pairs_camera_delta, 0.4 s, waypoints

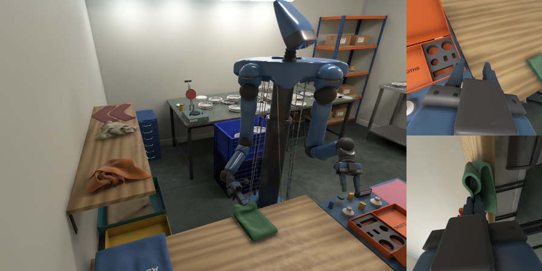R 216 363 1175, 35 53 -77, -4 83 55, 7. L 680 249 1025, -14 91 -39, -98 -7 19, 45. Base. Camera 1676, -2 -90 -44

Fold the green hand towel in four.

R: position x=-1 y=+7 z=+7 rotation rx=-2.5 ry=+0.4 rz=-0.7 grip=-1 | L: position x=+0 y=+0 z=+0 | base forward=+0 left=+0 turn_left=+0.0
